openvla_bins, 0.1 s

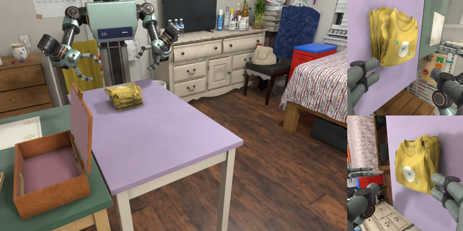R -401 -228 1247, 78 44 44, -53 84 10, 76, tips 0 -47 146, 12 46 147, -12 46 147. L -160 -295 1360, -65 75 -5, -57 -54 -62, 76, tips 0 47 146, 12 -46 147, -12 -46 147. Base. Camera 563, -3 -89 -46

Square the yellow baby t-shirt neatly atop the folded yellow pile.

125 124 130 128 129 127 173 128 127 128 128 129 128 128 129 128 129 123 132 127 127 129 174 128 129 128 128 127 128 128 126 128 128 128 128
